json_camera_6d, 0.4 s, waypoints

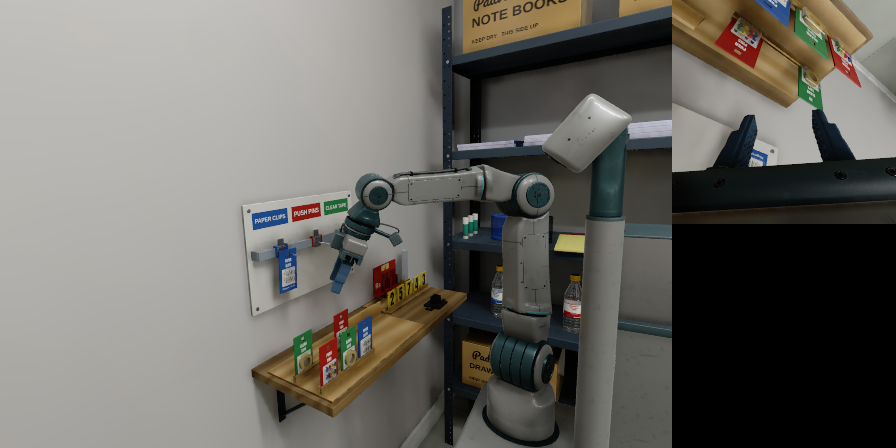R 0 132 833, -36 90 23, 5 27 -96, 54. Camera 470, -5 -99 -15
{"arm": {"position": [0.000, 0.132, 0.833], "rotation": [0.930, 0.338, 0.148, 0.054, 0.272, -0.961], "gripper": 0.054}}

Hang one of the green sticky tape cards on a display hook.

{"arm": {"position": [0.049, 0.217, 0.803], "rotation": [0.811, 0.470, -0.348, -0.479, 0.192, -0.857], "gripper": 0.054}}
